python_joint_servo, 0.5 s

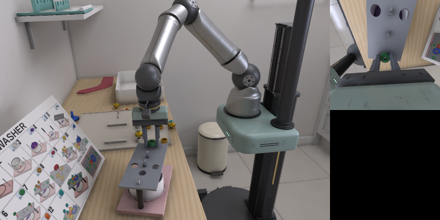R joints 8 41 57 104 -40 58 -22, 465 273 920, 0 0 -100, 100 -7 0, 26. Torso joints 484. Base. Camera 489 995 1372, -9 -90 -42, -99 11 -3
arm.servo_j([0.146, 0.710, 0.989, 1.811, -0.696, 1.012, -0.379])
arm.gripper.move(0.026)
torso.move(0.484)
base.move(0.000, 0.000, 0.000)

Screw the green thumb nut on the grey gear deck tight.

arm.servo_j([0.068, 0.645, 0.861, 1.811, -0.586, 0.963, 0.063])
arm.gripper.move(0.016)
